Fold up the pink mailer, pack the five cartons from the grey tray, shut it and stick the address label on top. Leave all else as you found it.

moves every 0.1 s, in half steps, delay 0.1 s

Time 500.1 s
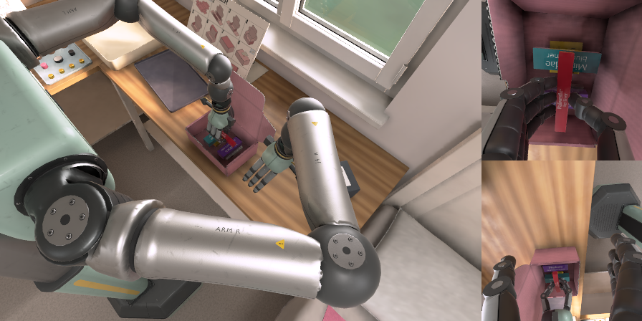C560 R523672346485598515427499431126t500424645i523574647m500574647r477574647e528583265 L485701397499600500573500569013t500517645i523486647m500486646r477487647e425594424

L497532500
L497514500
L497502500501500499500
hold
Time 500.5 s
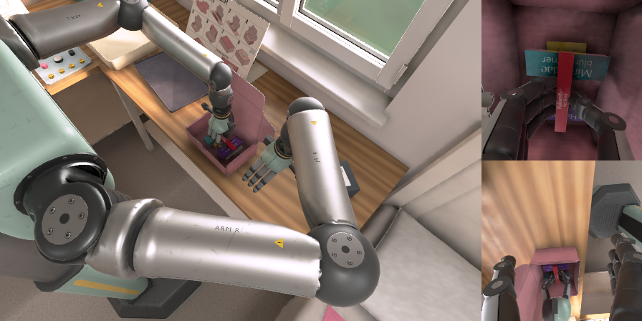C560 R523672346485598515428499431126t500424645i523574647m500574647r477574647e528583265 L485707397499600500573501568013t500517645i523486647m500486646r477487647e426599423

hold
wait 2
L496498502
L494498503
hold
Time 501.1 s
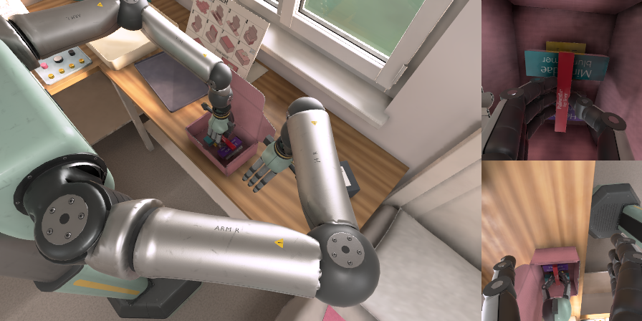C560 R523672346485598515427499431126t500424645i523574647m500574647r477574647e528583265 L485707397500600500573500568013t500517645i523486647m500486646r477487647e426599423

hold
hold
Lt500492497i500505498m500503499r500505498
Lt500499500i500501500m500501500r500501500
Lt500501500i500499500m500499500r500499500
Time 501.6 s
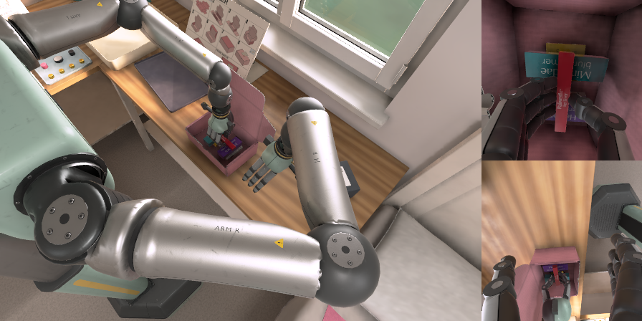C560 R523672346485598515428499431126t500424645i523574647m500574647r477574647e528583265 L484707397500600500573500568014t500518645i523486647m500486646r477487647e426599424

hold
Lt500500499i500499500m500499500r500499500
Lt500501500i500499500m500499500r500499500
Lt500504500i500496500m500496500r500496500
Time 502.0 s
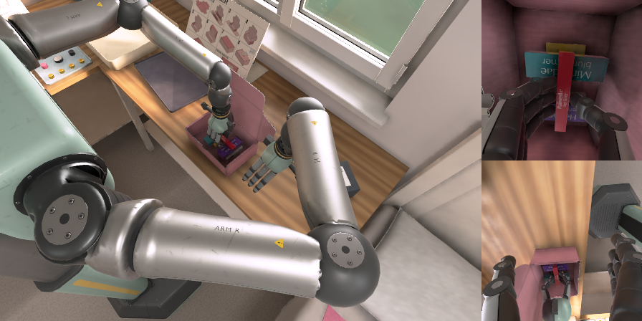C560 R523672346485598515427499431126t500424645i523574647m500574647r477574647e528583265 L484707397500600500573500568017t500519645i523485647m500485646r477485647e426599424

Lt500506500i500494500m500495500r500494500
Lt500504500m500495500
Lt500501500
hold
